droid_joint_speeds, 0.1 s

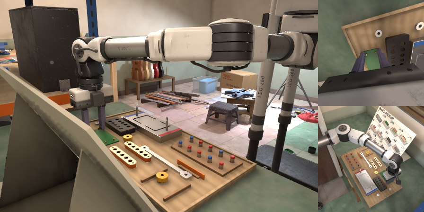R joints -3 96 98 74 82 85 22, 752 -343 25, 0 0 -100, -100 3 0, 35. Torso joints 647. Camera 1039 275 316, -62 -71 -32, -76 65 1

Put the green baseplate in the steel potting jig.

[-0.04, 0.11, -0.08, 0.06, -0.08, 0.10, -0.03, 0.47, 0.001]
